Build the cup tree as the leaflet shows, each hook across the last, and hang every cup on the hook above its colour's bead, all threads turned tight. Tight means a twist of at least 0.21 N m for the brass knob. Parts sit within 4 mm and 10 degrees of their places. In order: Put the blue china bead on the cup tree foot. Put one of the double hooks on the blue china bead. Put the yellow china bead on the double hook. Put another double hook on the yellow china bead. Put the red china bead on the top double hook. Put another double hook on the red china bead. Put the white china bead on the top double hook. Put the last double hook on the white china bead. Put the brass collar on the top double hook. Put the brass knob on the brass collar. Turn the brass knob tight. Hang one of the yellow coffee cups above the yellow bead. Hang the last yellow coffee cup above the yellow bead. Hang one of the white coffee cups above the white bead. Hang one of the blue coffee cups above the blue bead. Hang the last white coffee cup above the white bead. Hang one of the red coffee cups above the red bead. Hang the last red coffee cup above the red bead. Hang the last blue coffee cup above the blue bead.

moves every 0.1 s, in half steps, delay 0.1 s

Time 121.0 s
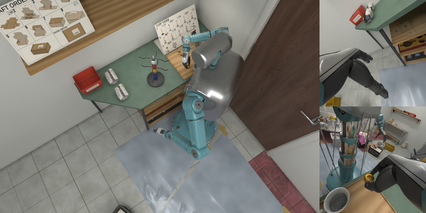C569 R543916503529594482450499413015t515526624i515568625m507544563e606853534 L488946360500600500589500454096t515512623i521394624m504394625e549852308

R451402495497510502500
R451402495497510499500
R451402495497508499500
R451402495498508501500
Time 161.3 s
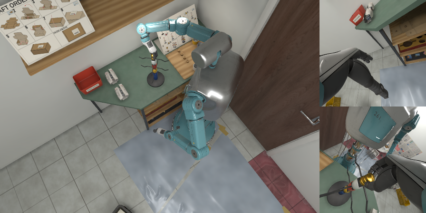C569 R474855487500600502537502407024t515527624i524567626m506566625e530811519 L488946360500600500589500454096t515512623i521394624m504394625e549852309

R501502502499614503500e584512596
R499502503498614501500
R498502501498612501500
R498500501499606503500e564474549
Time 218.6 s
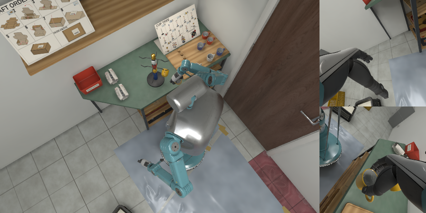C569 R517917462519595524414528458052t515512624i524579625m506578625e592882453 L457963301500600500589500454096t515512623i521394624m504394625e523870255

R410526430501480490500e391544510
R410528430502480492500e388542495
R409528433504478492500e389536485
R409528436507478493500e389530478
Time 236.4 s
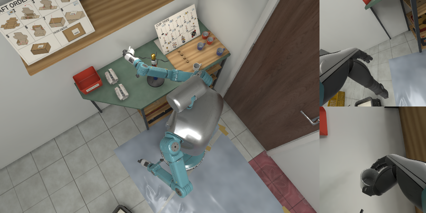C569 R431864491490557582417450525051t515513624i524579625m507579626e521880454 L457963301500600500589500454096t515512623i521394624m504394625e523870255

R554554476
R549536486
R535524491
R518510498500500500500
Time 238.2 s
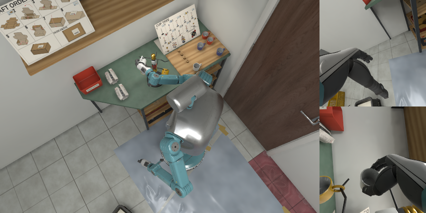C569 R451882486494556582416452527051t515513624i524579625m507579626e543890452 L457963301500600500589500454096t515512623i521394624m504394625e523870255

hold
hold
R500502500
hold
Rt503517498m499491498
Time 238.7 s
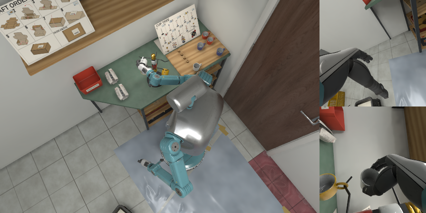C569 R452883486494556582416452527051t514513624i524579625m506579626e543891452 L457963301500600500589500454096t515512623i521394624m504394625e523870255

Rt501509499i500496499m500496499
Rt501500500i500499500m501500500
Rt500499500i500501500m500501500
Rt500498500i500501500m500501500
Rt500498500i500502500m500502500
Rt500498500i500503500m500503500
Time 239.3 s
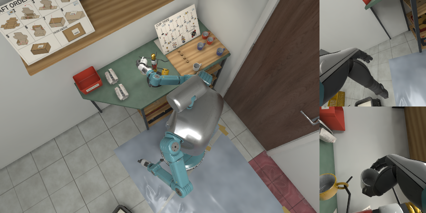C569 R452884486494556582416452527056t514510624i524581625m507581626e544891452 L457963301500600500589500454096t515512623i521394624m504394625e523870255

Rt500497500i500503500m500504500
Rt501498500m500504500
Rt501499500m500502500
Rt501500500
R501496494t501496500i499505500m500504500
R500488483
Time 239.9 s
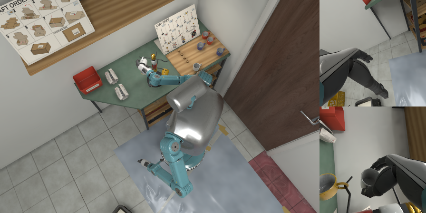C569 R452884486494556582416452527061t515508624i524584625m507585626e543891452 L457963301500600500589500454096t515512623i521394624m504394625e523870255

R500478468e488500493
R502472460
R502466460
R501460466501500502500
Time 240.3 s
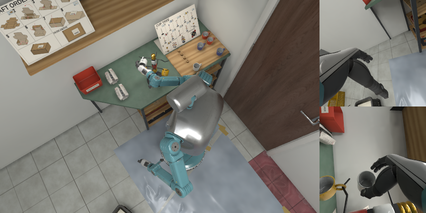C569 R453879479494556582416452527069t515505624i523589625m507589626e540891449 L457963301500600500589500454096t515512623i521394624m504394625e523870255

R499446484503500508500
R498432508503500512500
R497416528504502514500
R496410541506504513500e466472532
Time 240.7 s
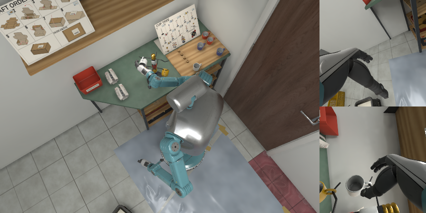C569 R452867478491555583419447526069t515505624i523589625m507589626e535889450 L457963301500600500589500454096t515512623i521394624m504394625e523870255

R498408547509506506500
R501412552512508499500
R505420550511510495500
R506432544508508494500
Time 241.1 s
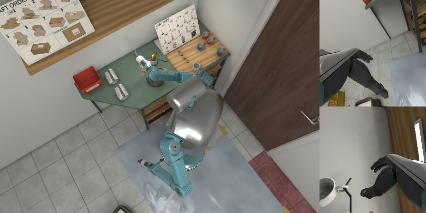C569 R452848488493549587422443526069t515505624i523589625m507589626e527881457 L457963301500600500589500454096t515512623i521394624m504394625e523870255

R503446534506506494500
R501462523
R501476512503502498500
R501490504
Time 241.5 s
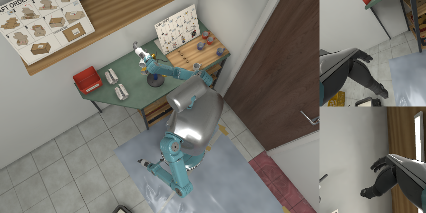C569 R453837494498546589421444527069t515505624i523589625m507589626e523876461 L457963301500600500589500454096t515512623i521394624m504394625e523870255

hold
hold
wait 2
B498497500
B494489500
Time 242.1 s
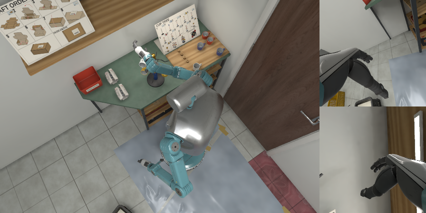C569 R453836495499545589421444527069t515505624i523589625m507589626e524876461 L457963301500600500589500454096t515512623i521394624m504394625e524870255

B487477500
B481466500
B475457500
B472450500
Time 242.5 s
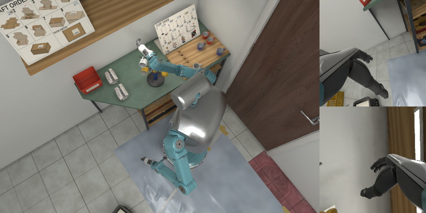C569 R464836502499545589421444527069t515505624i523589625m507589626e537876469 L468963308500600500589500454096t515512623i521394624m504394625e536870263

B470447500
B469447500
B471450500
B474455500
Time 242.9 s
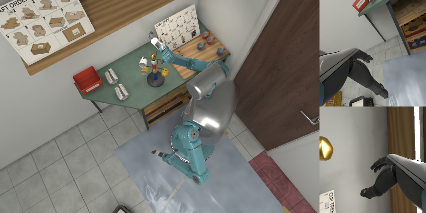C569 R486837516499545589421444527069t515505624i523589625m507589626e559876484 L490963323500600500589500454096t515512623i521394624m504394625e559870278

B479463499
B485473499
B491485500
hold
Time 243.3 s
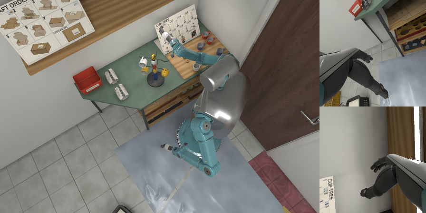C569 R501837526499545589422444527069t515505624i523589625m507589626e571876492 L505963333500600500589500454096t515512623i521394624m504394625e571870286

hold
hold
hold
hold
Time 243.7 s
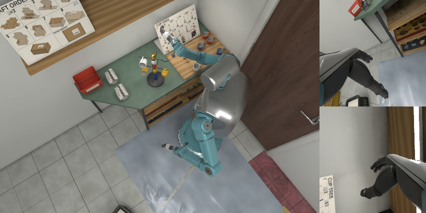C569 R501837525499545589421444527069t515505624i523589625m507589626e571876492 L505963332500600500589500454096t515512623i521394624m504394625e571870286

hold
hold
R507496503
R514494507494498499500
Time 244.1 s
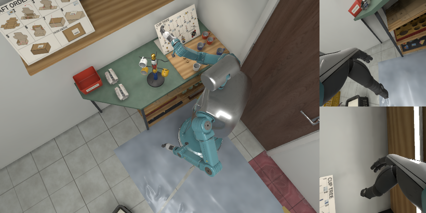C569 R501836525499545589421444527069t515505624i523589625m507589626e571876492 L505963332500600500589500454096t515512623i521394624m504394625e571870286

R527510515487496499500
R542532523479494497500
R557556531475494495500
R565572536472494495500
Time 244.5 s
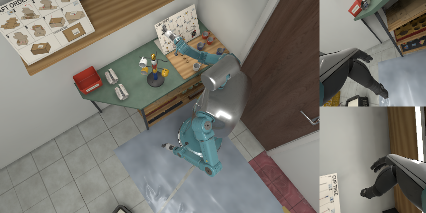C569 R508841529497554584420449530069t515505624i523589625m507589626e579879494 L505963332500600500589500454096t515512623i521394624m504394625e571870286

R567582539471492496500
R567582539471492496500
R566582540469492494500
R567582542469492494500
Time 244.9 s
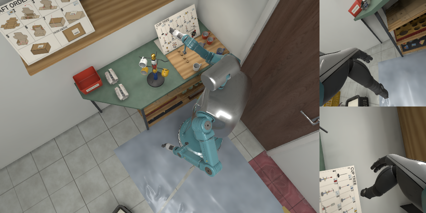C569 R522858537494571571416458535069t515505624i523589625m507589626e597885494 L505963332500600500589500454096t515512623i521394624m504394625e571870286

R568582544468490495500
R569580545465490495500
R569578545465488495500
R570576547467488493500
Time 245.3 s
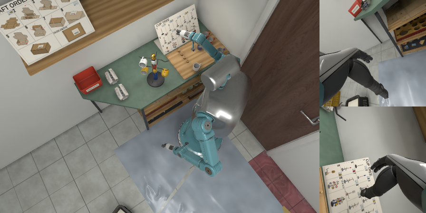C569 R536876545493586551412471537069t515505624i523589625m507589626e614886493 L505963332500600500589500454096t515512623i521394624m504394625e571870286

R571576549466488492500
R573574547466486492500
R573574545468486492500
R573574545472488495500
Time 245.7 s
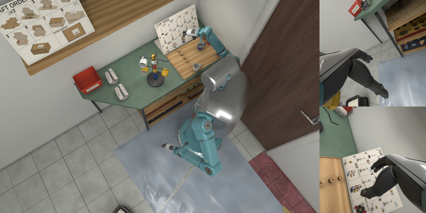C569 R551892554494596528407484534069t515505624i523589625m507589626e625882494 L505963332500600500589500454096t515512623i521394624m504394625e571870286

R572576543474490493500e518486509
R573578540476490492500e511486512
R572580539478490493500
R569580535481490493500
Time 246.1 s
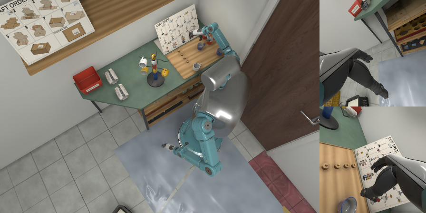C569 R567908563497599510404494528069t515505624i523589625m507589626e628879496 L505963332500600500589500454096t515512623i521394624m504394625e571870286

R558574529485494496500
R544566523491496497500
R529552514
R516538506
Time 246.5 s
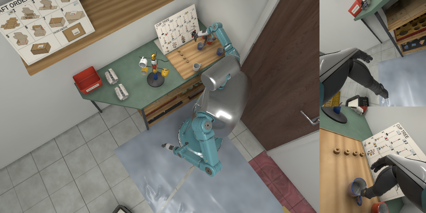C569 R578923568499600500403499524069t515505624i523589625m507589626e627877499 L505963332500600500589500454096t515512623i521394624m504394625e571870286

R506522501
hold
hold
R500500500499500498500
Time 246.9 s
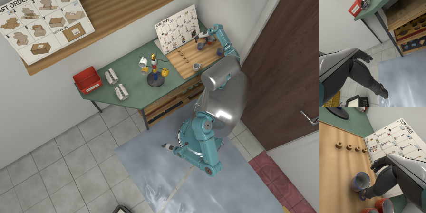C569 R579927568499600500403499524069t515505624i523589625m507589626e627877499 L505963332500600500589500454096t515512623i521394624m504394625e571870286

hold
hold
R499510496500496500500
R498522494500492500500
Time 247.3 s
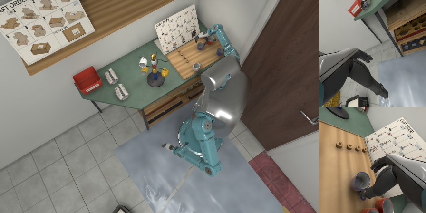C569 R579927568500600500403500523069t515505624i523589625m507589626e627877499 L505963332500600500589500454096t515512623i521394624m504394625e571870286

R498534494500492500500
R498538497500494500500
R498534497
R499526498
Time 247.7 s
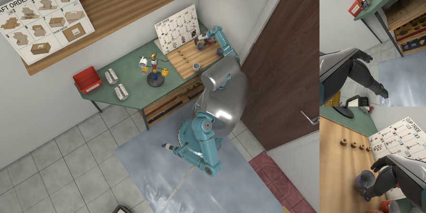C569 R579935567500600500402500519069t515505624i523589625m507589626e624878499 L505963332500600500589500454096t515512623i521394624m504394625e571870286

R500516500
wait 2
Rt500503500i500497500m500497500
Rt500506500i500494500m500495500
Rm500495500
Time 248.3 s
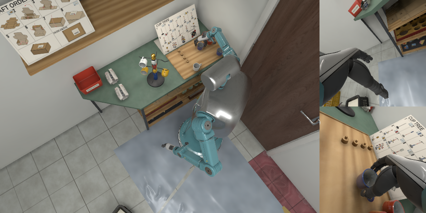C569 R579937567500600500402500519066t515506624i523587625m507587626e624878499 L505963332500600500589500454096t515512623i521394624m504394625e571870286

Rt500505500i500495500m500495500
Rt500504500i500495500m500495500
Rt500504500i500495500m500495499
Rt500499500i501500500m500494499
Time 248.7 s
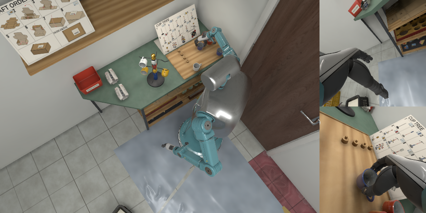C569 R579937567500600500402500519055t515511624i523581625m507581626e624878499 L505963332500600500589500454096t515512623i521394624m504394625e571870286

Rt499500500i501500500m500499500
Rt500507500i500497500m500498500
Rt501514499i499494500m500496499
Rt501518498i499492499m499493498
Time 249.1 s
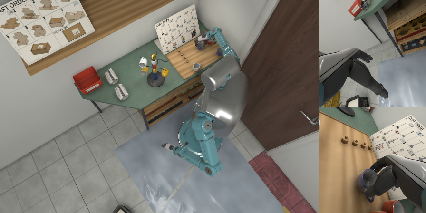C569 R579937567500600500402500519053t515512624i524580625m507580625e624878499 L505963332500600500589500454096t515512623i521394624m504394625e571870286

Rt501516498m499492498
Rt501517498i499491499m500491498
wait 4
R497498499
hold
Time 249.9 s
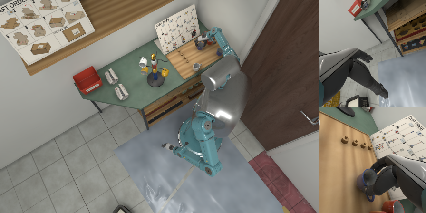C569 R579937567500600500402500519051t515513624i524579625m507579625e624878499 L505963332500600500589500454096t515512623i521394624m504394625e571870286

hold
hold
R500484500
R500466500
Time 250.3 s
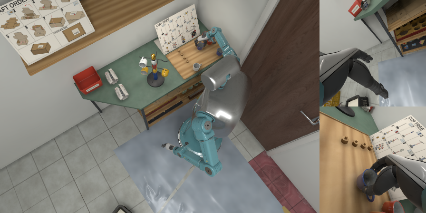C569 R578936567500600500402500519051t515513624i524579625m507579625e624878499 L505963332500600500589500454096t515512623i521394624m504394625e571870286

R500448500
R501442497502498499500
R497450495507492500500
R492462488512486499500
